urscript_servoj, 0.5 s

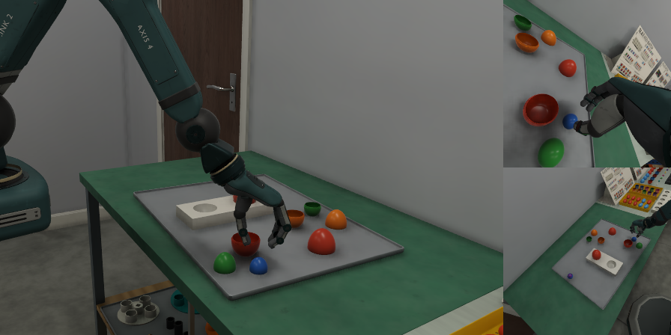R joints 41 25 128 -10 0, 435 -307 70, 0 0 -100, 75 -66 0, 31, tips 15 24 124, 24 70 126, 7 70 125. Torso joints 599. Base. Camera -111 -878 440, 65 71 -28, 75 -67 3
servoj([0.7180, 0.4279, 2.2350, -0.1666, 0.0072])
rq_move(172)
set_thumb([0.015, 0.024, 0.124])
set_index([0.024, 0.070, 0.126])
set_middle([0.007, 0.070, 0.125])
set_torso([0.599])
set_base([0.000, 0.000, 0.0000])

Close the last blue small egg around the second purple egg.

servoj([0.7193, 0.4569, 2.2360, -0.1974, 0.0023])
rq_move(152)
set_thumb([0.015, 0.020, 0.124])
set_index([0.023, 0.073, 0.126])
set_middle([0.007, 0.074, 0.125])
